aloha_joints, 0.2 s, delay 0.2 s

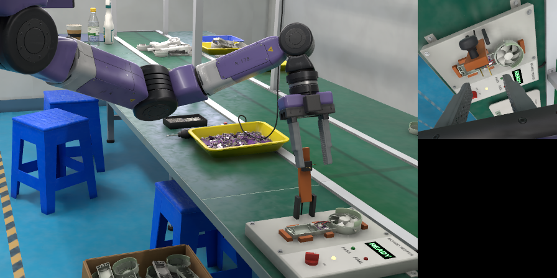R joints -34 62 53 80 -75 -103 64, 910 -55 176, 0 -43 -91, 99 -13 6, 52. Torso joints 378. Camera 237 -1113 623, 36 88 -31, 93 -36 4
[-0.598, 1.080, 0.929, 1.390, -1.301, -1.793, 1.110, 0.47, 0.378]

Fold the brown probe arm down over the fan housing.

[-0.691, 1.101, 0.940, 1.318, -1.391, -1.773, 1.095, 0.42, 0.379]
